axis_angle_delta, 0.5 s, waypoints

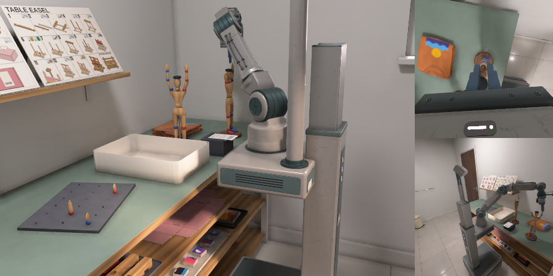R 413 -543 384, 7 -23 -97, -97 -25 0, 13. Base. Camera -361 1367 564, 42 -86 -27, -90 -43 -3

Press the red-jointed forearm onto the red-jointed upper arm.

position: -0.3 10.2 2.4; rotation: 0.20 0.40 0.90 0.9
base: 0.0 0.0 0.0
